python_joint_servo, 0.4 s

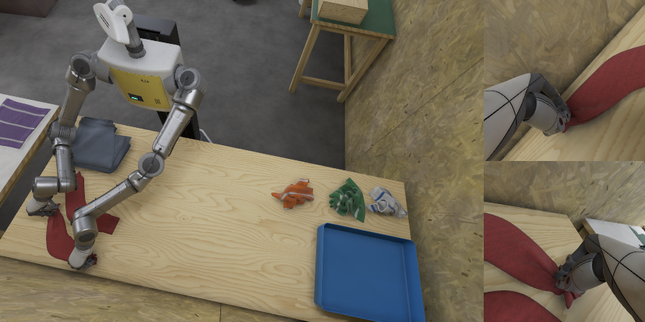R joints 34 32 -31 94 7 -103 83, 684 -334 18, 0 0 -100, 61 -79 0, 0, tips 17 41 136, 26 52 135, 7 54 136, -11 51 132. L joints 70 0 -54 35 38 -50 33, 835 -81 17, 1 -1 -100, -95 31 -1, 0, tips 19 -53 128, 19 -64 135, 6 -57 133, -11 -56 131. Torso joints 691. Base. Camera 766 507 1150, -43 -1 -90, -17 98 8
right.servo_j([0.589, 0.557, -0.547, 1.647, 0.130, -1.792, 1.448])
right.gripper.move(0.000)
right.move_thumb(0.017, 0.041, 0.136)
right.move_index(0.026, 0.052, 0.135)
right.move_middle(0.007, 0.054, 0.136)
right.move_ring(-0.011, 0.051, 0.132)
left.servo_j([1.229, -0.002, -0.946, 0.605, 0.666, -0.878, 0.579])
left.gripper.move(0.000)
left.move_thumb(0.019, -0.053, 0.128)
left.move_index(0.019, -0.064, 0.135)
left.move_middle(0.006, -0.057, 0.133)
left.move_ring(-0.011, -0.056, 0.131)
torso.move(0.691)
base.move(0.000, 0.000, 0.000)

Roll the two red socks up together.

right.servo_j([0.589, 0.556, -0.550, 1.641, 0.130, -1.788, 1.449])
right.move_thumb(0.024, 0.092, 0.107)
right.move_index(0.018, 0.027, 0.121)
right.move_middle(0.006, 0.041, 0.128)
right.move_ring(-0.011, 0.052, 0.132)
left.servo_j([1.233, -0.010, -0.950, 0.584, 0.673, -0.873, 0.571])
left.move_thumb(0.022, -0.080, 0.112)
left.move_index(0.020, -0.036, 0.123)
left.move_middle(0.006, -0.047, 0.129)
